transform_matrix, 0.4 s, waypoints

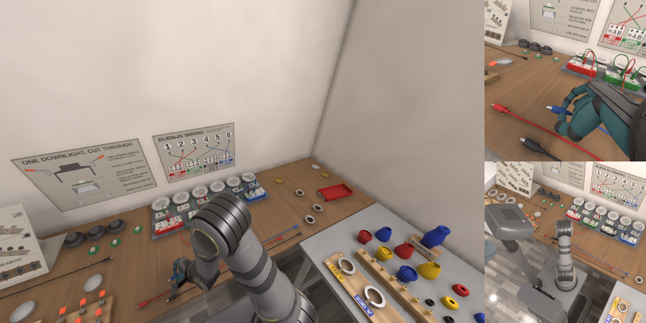R 358 246 43, 0 55 -84, 100 0 0, 2, tips 14 28 90, 18 47 92, 6 38 53. Base. Camera 19 123 756, 75 -34 -57, -42 -91 0
matrix: 0.003 1.000 0.000 0.358 0.837 -0.003 0.547 0.246 0.547 -0.001 -0.837 0.043; gripper: 0.002; thumb: 0.014 0.028 0.090; index: 0.018 0.047 0.092; middle: 0.006 0.038 0.053
base: 0.000 0.000 0.000

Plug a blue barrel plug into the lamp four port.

matrix: -0.060 0.998 0.020 0.371 0.868 0.042 0.495 0.246 0.493 0.047 -0.869 0.062; gripper: 0.000; thumb: 0.015 0.036 0.086; index: 0.017 0.039 0.087
